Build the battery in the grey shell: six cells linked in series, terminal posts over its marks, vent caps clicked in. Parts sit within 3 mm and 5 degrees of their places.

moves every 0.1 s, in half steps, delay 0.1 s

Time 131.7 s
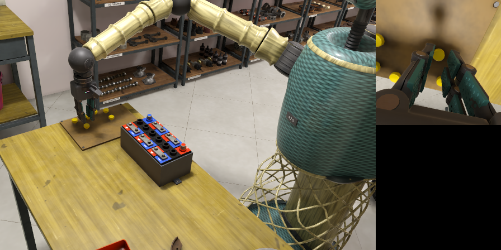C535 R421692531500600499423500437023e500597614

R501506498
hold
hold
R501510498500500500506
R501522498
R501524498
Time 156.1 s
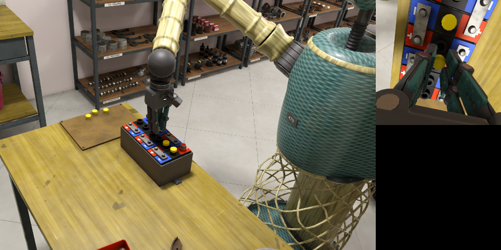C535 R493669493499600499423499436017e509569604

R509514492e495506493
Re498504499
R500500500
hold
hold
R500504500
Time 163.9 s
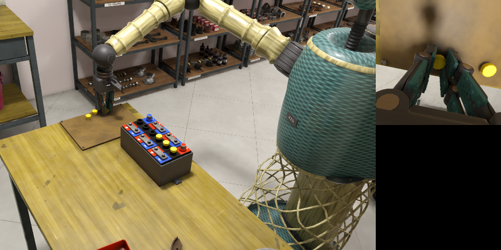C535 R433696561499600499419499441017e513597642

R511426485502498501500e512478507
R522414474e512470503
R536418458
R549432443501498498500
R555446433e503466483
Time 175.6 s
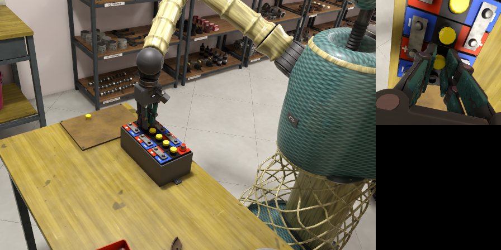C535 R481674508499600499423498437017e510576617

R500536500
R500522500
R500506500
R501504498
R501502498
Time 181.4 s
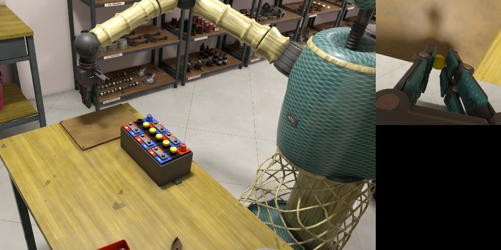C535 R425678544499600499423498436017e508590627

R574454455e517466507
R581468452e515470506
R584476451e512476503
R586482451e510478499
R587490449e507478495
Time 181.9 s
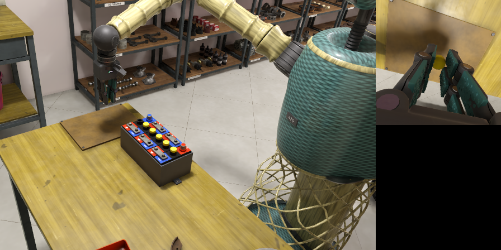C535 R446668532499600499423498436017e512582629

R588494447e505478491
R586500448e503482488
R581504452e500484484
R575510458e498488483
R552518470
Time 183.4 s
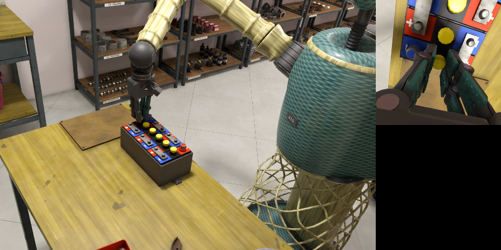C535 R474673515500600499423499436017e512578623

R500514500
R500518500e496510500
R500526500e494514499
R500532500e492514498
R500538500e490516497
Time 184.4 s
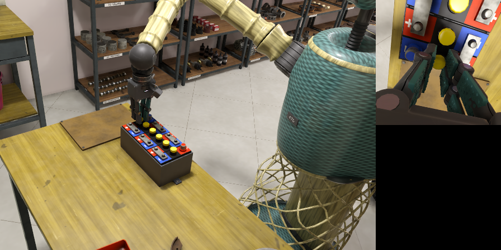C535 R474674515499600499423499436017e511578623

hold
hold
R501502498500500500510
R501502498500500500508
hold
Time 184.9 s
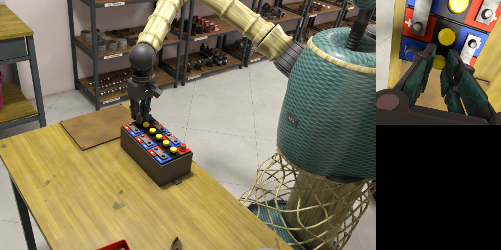C535 R474674515500600499423499436026e511578623

hold
R500498500
hold
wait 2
R501472498e506494506
R501442498e513484510
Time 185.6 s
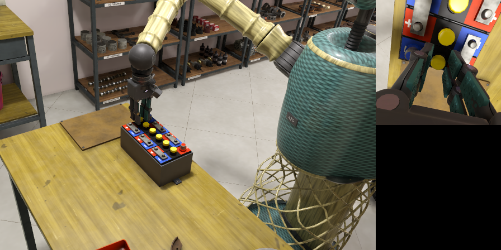C535 R474672515500600499423499436025e512578624

R506418497e518472508
R514408492e520466505
R527410481e521462496
R543422469e519460488
R560440461e515462478
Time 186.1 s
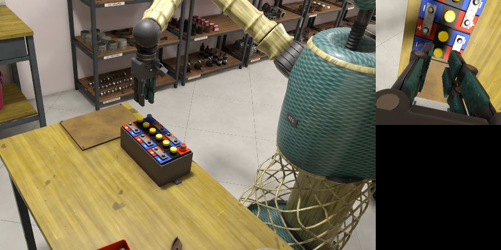C535 R480649512499600499423499436025e517568624

R571456453e512464472
R575472451e507466467
R574482453e506470466
R559492462e503478471
R541498473e500488479
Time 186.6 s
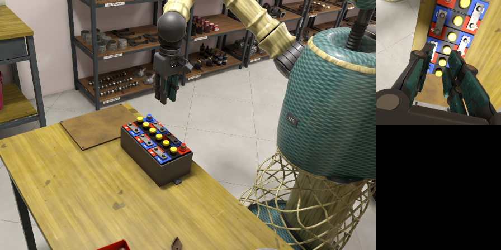C535 R499642500499600499423499436025e520559616

R520498486
R507500495
hold
hold
R500500500500500500540
R500500500500500500540
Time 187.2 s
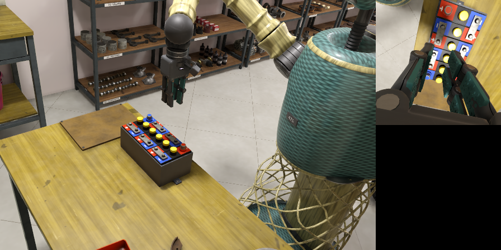C535 R502641498500600499423499436025e520559614

R500500500500500500540
R500500500500500500540
R500500500500500500521
hold
hold
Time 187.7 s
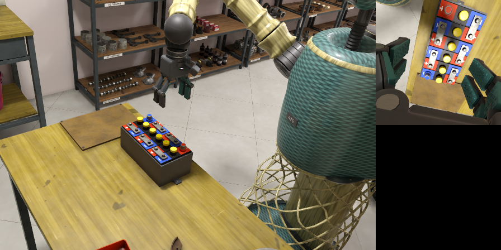C535 R502642498500600499423499436090e520559614

hold
hold
hold
hold
hold
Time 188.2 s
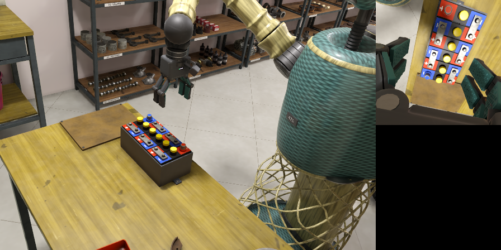C535 R502642498500600499423499436090e520559614

hold
hold
hold
hold
hold
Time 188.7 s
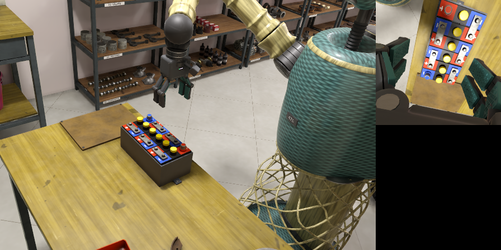C535 R502642498500600499423499436090e520559614

done
